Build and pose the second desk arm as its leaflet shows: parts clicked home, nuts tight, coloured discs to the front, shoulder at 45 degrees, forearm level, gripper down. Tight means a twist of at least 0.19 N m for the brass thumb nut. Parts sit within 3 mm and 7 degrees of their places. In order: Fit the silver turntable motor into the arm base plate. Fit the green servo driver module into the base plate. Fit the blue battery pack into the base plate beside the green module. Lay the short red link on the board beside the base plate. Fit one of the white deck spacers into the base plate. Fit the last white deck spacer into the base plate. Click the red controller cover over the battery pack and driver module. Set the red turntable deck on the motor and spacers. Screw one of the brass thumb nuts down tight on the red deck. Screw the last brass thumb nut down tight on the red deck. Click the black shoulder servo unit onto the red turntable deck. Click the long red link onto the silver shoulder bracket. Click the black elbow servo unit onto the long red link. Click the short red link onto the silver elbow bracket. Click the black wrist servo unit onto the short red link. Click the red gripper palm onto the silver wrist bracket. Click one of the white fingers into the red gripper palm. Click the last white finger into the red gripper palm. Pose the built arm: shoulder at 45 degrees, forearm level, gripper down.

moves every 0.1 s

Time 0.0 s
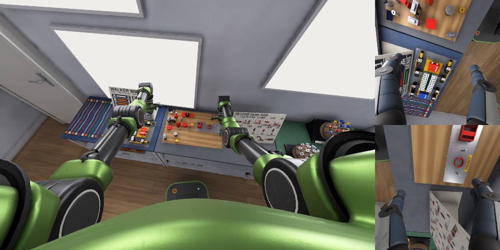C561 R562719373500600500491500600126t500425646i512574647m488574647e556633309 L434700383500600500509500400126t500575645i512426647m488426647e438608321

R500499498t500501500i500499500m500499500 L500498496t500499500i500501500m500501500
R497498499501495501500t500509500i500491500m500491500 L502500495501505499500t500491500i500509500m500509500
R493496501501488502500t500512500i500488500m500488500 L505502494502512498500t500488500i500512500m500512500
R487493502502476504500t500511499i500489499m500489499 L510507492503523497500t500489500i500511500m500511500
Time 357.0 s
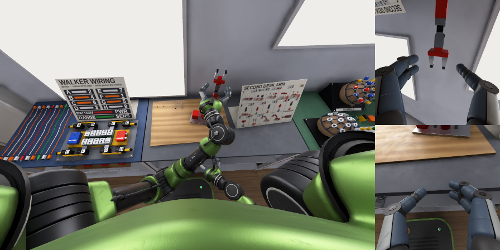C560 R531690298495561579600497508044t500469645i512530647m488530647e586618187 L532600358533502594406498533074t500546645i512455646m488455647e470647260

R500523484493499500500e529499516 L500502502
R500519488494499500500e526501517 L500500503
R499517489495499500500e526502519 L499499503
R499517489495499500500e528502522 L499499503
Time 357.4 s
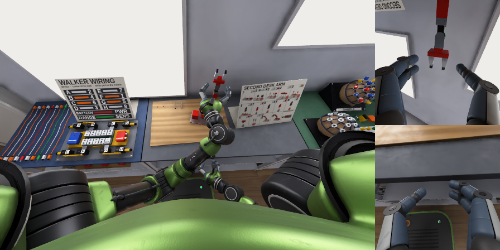C560 R531697294494566575599498510044t500469645i512530647m488530647e595618192 L532600358533500594406500533074t500546645i512455646m488455647e470647260

R500518490495499500500e534502529 L500499503
R500518490495499500500e541503539 L500500503
R499522489494499500500e541505546
R498526487493498501500e533506544
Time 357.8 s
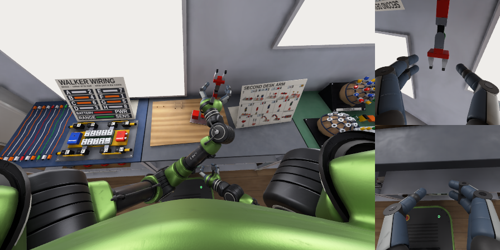C560 R531704290493570571599498511044t500469645i512530647m488530647e607619203 L532600359533500594406500533074t500546645i512455646m488455647e470647261

R499528487493498501500e516506528
R499525488494499500500e499505507
R499517491496499501500e488503491
R498509494e488502489
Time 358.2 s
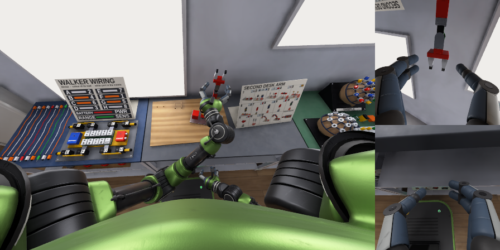C560 R531711287492574566599500513044t500469645i512530647m488530647e609621209 L532600359533500594406500533074t500546645i512455646m488455647e470647261

Re493501492
hold
hold
hold
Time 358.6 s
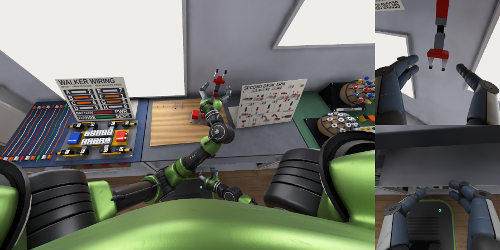C560 R531712286491575566599501513044t500469645i512530647m488530647e608621207 L532600359533500594406500533074t500546645i512455646m488455647e470647261

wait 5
L499500500
hold
hold
L500499506501500499500
L501499513
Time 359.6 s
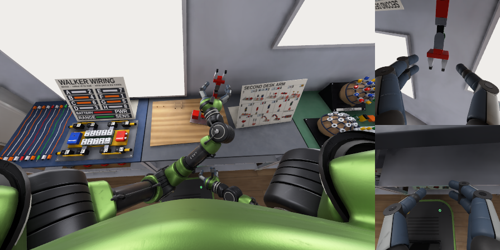C560 R531712287491575566599501513044t500469645i512530647m488530647e608621207 L532600360533500594406500533074t500546645i512455646m488455647e470647261

L504499523
L507499529500501499500
L508499529
L507499524
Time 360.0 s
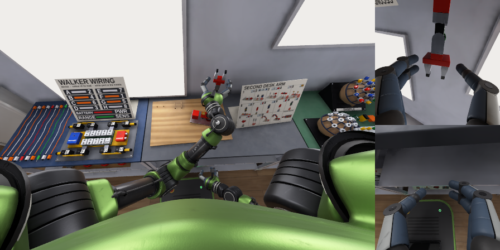C560 R531712286491575566599501513044t500469645i512530647m488530647e608621207 L535600369534499594406501534074t500546645i512455646m488455647e473645265

L505498516
L503499510
hold
hold
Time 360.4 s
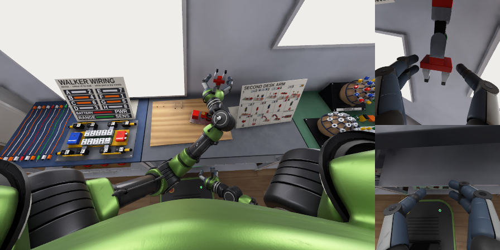C560 R531712286491575566599501513044t500469645i512530647m488530647e608621207 L536600373534500594406501534074t500546645i512455646m488455647e475644268

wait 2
Lt500494500i500505500m500505500
hold
Li500505500m500505500
Lt500495500i500505500m500505500
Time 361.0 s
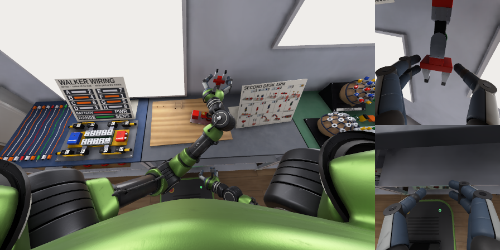C560 R531712286491575566599501513044t500469645i512530647m488530647e608621207 L536600373534500594406501534065t500541645i512460647m488459647e475644268

Lt500495500i500505500m500505500
Lt500495500i500505500m500505500
Lt500495500i500505500m500505500
Lt500495500i500505500m500505500
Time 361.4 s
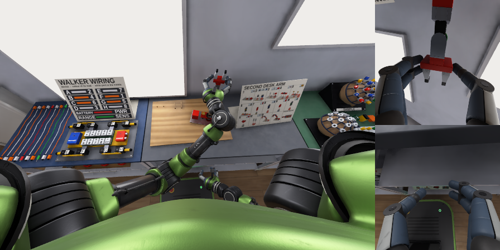C560 R531712286491575566599501513044t500469645i512530647m488530647e608621207 L536600373534500594406501534054t500535645i512465647m488465647e475644268

Lt500495500i500505500m500505500
Lt500499500i500501500m500501500
Lt500486497i500510498m500510498
Lt500473492i500521495m500520495
Lt500465486i500528492m500528492
hold
Lt500466486i500530491m500529491
Lt500467487
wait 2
L502500499501500503500
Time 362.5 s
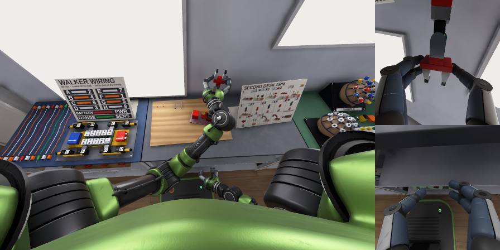C560 R531712286491575566599501513044t500469645i512530647m488530647e608621207 L536600373534500594406500534047t500531644i512467646m488467646e475644268

L506500498502500506500
L512500496503500511500
L517500495503500515500
L522501493504500519500
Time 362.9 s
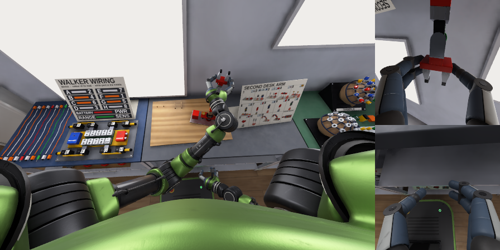C560 R531712286491575566599501513044t500469645i512530647m488530647e608621207 L540600372534501594407488533047t500531644i512467646m488467646e477643268

L525502493505500522500
L526503493506500523500
L526504493506500523500
L526505493506500524500
